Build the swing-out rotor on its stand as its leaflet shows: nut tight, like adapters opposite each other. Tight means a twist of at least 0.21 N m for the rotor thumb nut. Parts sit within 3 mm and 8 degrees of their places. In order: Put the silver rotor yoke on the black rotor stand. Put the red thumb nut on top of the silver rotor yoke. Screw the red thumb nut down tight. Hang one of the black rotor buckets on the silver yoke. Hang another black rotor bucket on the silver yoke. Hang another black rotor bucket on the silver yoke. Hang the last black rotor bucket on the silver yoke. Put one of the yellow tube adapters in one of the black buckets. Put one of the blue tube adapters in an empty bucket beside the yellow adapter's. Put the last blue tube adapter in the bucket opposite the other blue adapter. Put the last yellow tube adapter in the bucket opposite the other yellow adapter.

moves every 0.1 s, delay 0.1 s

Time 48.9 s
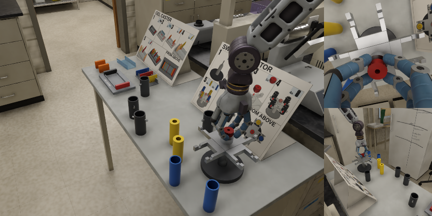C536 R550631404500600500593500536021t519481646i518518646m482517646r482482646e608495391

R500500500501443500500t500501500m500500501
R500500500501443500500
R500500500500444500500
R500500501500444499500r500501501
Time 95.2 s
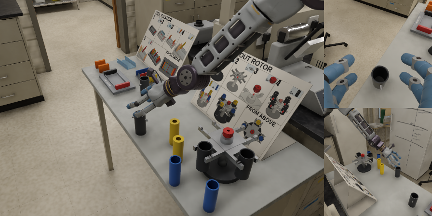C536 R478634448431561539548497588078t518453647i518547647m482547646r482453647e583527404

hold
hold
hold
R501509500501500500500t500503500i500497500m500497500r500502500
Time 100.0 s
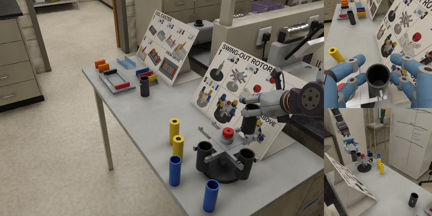C536 R568614416473557577595500533040t518472647i518528647m482527646r482473646e615488370

R500515500
R501519500
R500524500m500486496r500514496
R500527500
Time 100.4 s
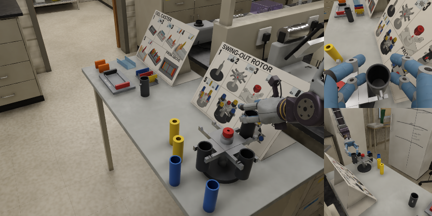C536 R568621416474557578595500532041t518472647i518529647m482527646r482473646e609493370

R499526500
R500520500m500487496r500513496
R500515500r500513497
R500512500m500487497
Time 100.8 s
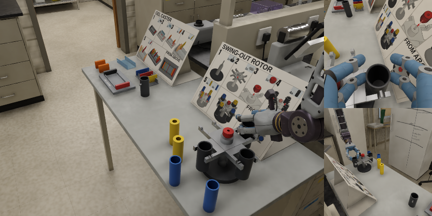C536 R568630416474557578595500532041t518472647i518529647m482527646r482473646e599501369

R500509500m500488497r500512497
R500506500
R500503500
Rm500489498r500512498
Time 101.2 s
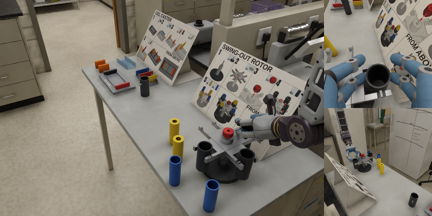C536 R568634416474557578595500532041t518472647i518529647m482527646r482473646e596504368

Rr500511498
hold
Rt500499500m500490498r500510498
Rt500496500i500504500m500494498r500506498
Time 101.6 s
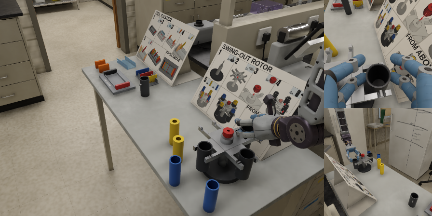C536 R568634416474558578595500532041t518472647i518529647m482527646r482473646e596504368

Rt500492500i500508500m500499499r500501499
Rt500492500i500508500m500502499r500498499
Rm500504499r500496500
Rm500505500r500495500
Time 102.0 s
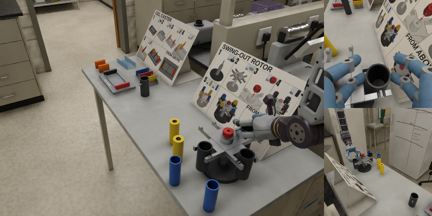C536 R568634416474558578595500532056t518464647i518536647m482529646r482471646e596504368

Rm500507501r500494501
Rm500506501r500492501
Rr500492501
R499500500m500502500r500491501
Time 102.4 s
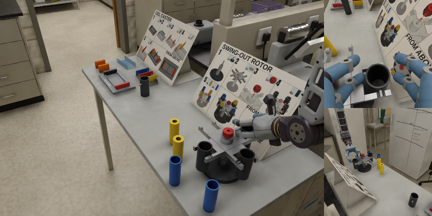C536 R568634416474558578595500532058t518463647i518537647m482536646r482468646e596504368

R498490502500500502500r500492500
R496477505498500504500m500501500r500494500
R488472516496501506500r500499500
R476476529494502507500r500502500
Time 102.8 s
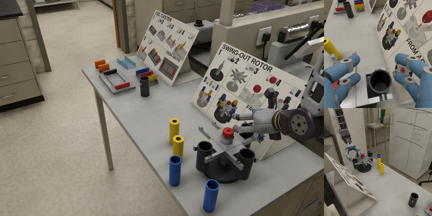C536 R566628417472558576595504532058t518463647i518537647m482537646r482459646e600500370

R467483538493502507500r500503500
R465488541492501506500
R465494542493498505500
R465496542493496504500
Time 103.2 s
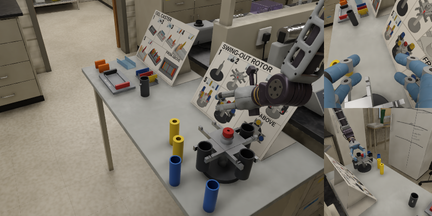C536 R553622433468563571595516528058t518462647i518537647m482537646r482462646e607494383

R465499541494494502500
R464500541495493502500
R464501541495491501500
R465501542496490500500
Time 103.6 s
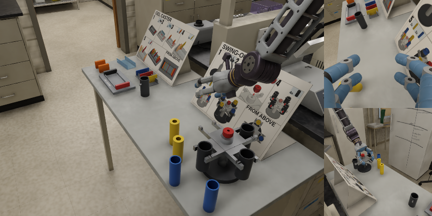C536 R538621451460567562591522535058t518462647i518537647m482537646r482462646e607497396

R465502542497488500500
R464504541498487499500
R465504541498487499500
R464504541499487499500
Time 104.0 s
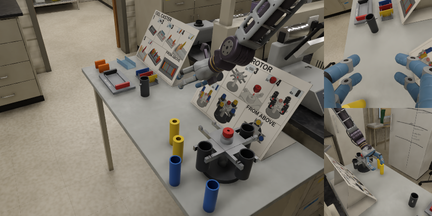C536 R523623468452571552585522549058t518462647i518537647m482537646r482462646e605502408

R464505541501486498500
R463505541502485498500
R464505541503486498500
R464506541504486497500
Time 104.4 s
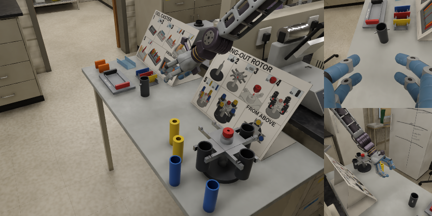C536 R508624486444572542574519565058t518462647i518537647m482537646r482462646e601513421

R463506539505487498500
R463505538506488499500
R464505535507489499500
R466506534508491500500
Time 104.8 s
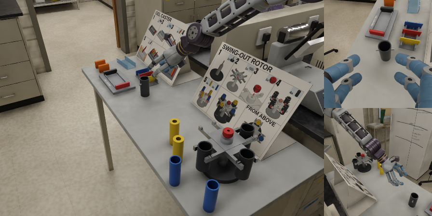C536 R494627503440571537561511578058t518462647i518537647m482537646r482462646e596529431

R469506531508492501500
R472506528507493501500
R476505522506495502500
R482504517506497502500
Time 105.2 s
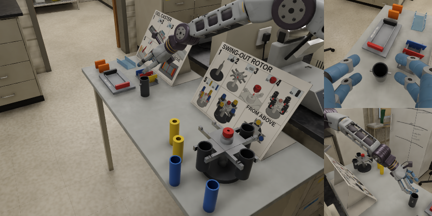C536 R482629516436567537552503585058t518462647i518537647m482537646r482462646e591548439

R490502510
R496501504
hold
R500500500500500501500
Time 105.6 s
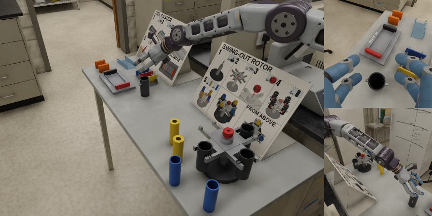C536 R478630520434565539551500586058t518462647i518537647m482537646r482462646e590558440

hold
R500500500
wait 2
R498515498
R497530497
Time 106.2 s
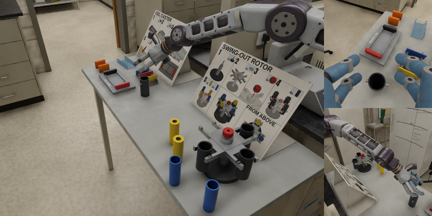C536 R478630520434564539551500586058t518462647i518537647m482537646r482462646e590558440

R497536497
R499527499
R500516500
R500506500
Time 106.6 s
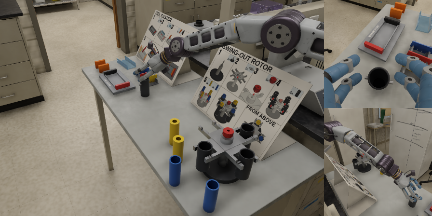C536 R477642519434564539551500586058t518462647i518537647m482537646r482462646e588567441

hold
hold
R500504500t500502500i500498500m500498500r500502500
R500507500t500505500i500495500m500495500r500505500
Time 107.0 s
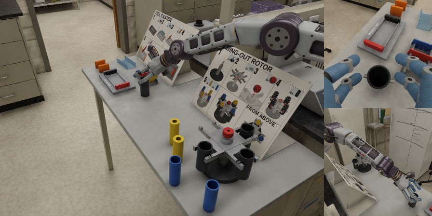C536 R477644519434564539551500586058t518462647i518537647m482537646r482462646e588568441

R500506500t500508500i500491500m500492500r500508500
Rt500510500i500489500m500490500r500510500
Rt500504500i500497500m500493500
Rt500508498i500489497m500489498r500511498
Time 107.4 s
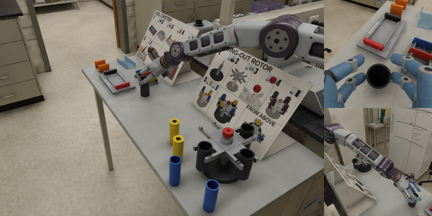C536 R477645519434564539551500586039t518472647i518528647m482529646r482471646e588570441

Rt500516495i500477492m500476492r500523492
Rt500525490i500465484m500464484r500535484
Rt500518492i500474488
R500498500t500488505i500517508m500497501r500503501
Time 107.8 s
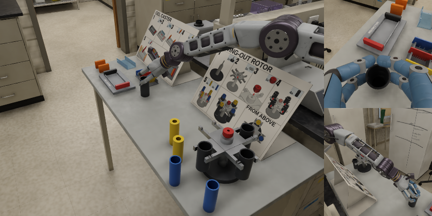C536 R477646519434564539551500586000t518491640i518502637m482526646r482474646e588570441

R502486497m500496501r500504502
R504473493501501500500t500488505r500505501
R509464486501502500500m500493500r500507500
R513466479500502499500m500492499r500508498
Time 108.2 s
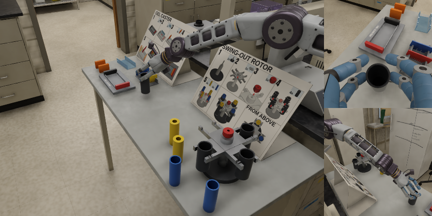C536 R478638517434564540551500586028t518477646i518521647m482528648r482472648e588563440

R518467472500503500500r500509498
R521471468500503500500m500491498
R525474464499504500500m500490497r500510497
R527475460499504500500m500489497r500511497
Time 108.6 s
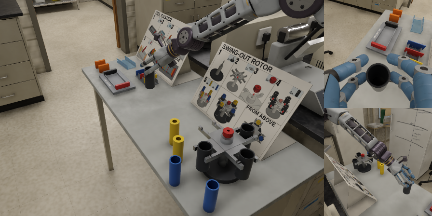C536 R486625505436564543555499584029t518477646i518523647m482527648r482473648e591539433

R529478457500504499500
R531481457500505499500m500488497r500512497
R531483456500506499500m500487496r500513496
R531484455500505500500
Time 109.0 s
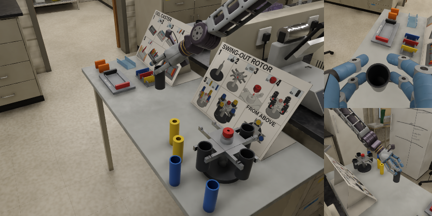C536 R498616487439564547561500579029t518477646i518523647m482527648r482473648e597518422

R531487454500505500500m500486496r500514496
R531488454499505500500m500485495r500515495
R530490453499505500500
R530491454500506499500m500484495r500516495
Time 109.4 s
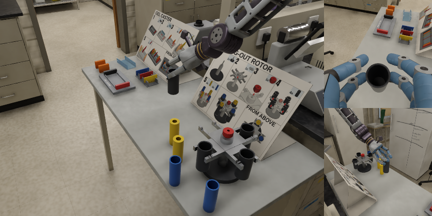C536 R511610467442563551566500575029t518477646i518523647m482527647r482473647e604503409

R530493454500506499500r500517495
R530494453500505500500m500483495
R530496453500505500500r500518494
R529498453500505500500m500482494
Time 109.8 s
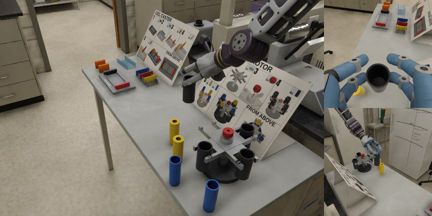C536 R524607448446563556572500570029t518477646i518523647m482527647r482473647e611493397

R529502453499504499500m500481494r500519494
R528507456499503499500r500520494
R521513465500503500500m500480494
R514516476m500479493r500521493
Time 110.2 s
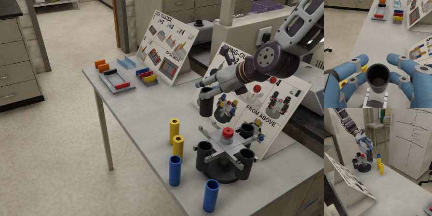C536 R536608429449564558575500566029t518477646i518523647m482527647r482474647e616488386

R507512488
Rm500478493r500522493
hold
Rm500477492r500523492
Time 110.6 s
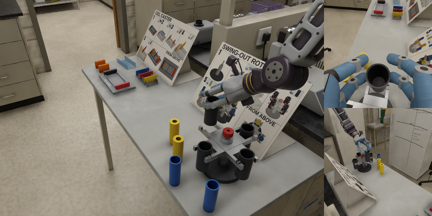C536 R538612424450563559576500565029t518477646i518523647m482526647r482474647e614489382

Rt500498500i500502500m500478493r500522493
R500503499499500499500t500495500i500506500m500482493r500519493
R500506498498499499500t500495500r500518493
R500509499m500483493r500517493
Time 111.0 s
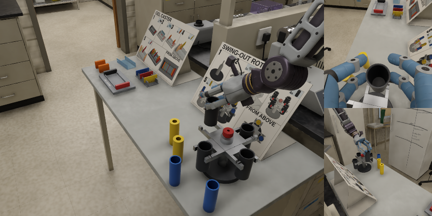C536 R538613424450564558576500565036t518474646i518526647m482527647r482474647e614489382

R500511500m500483494r500517494
R499515500
R500518500m500484495r500516495
R500524500
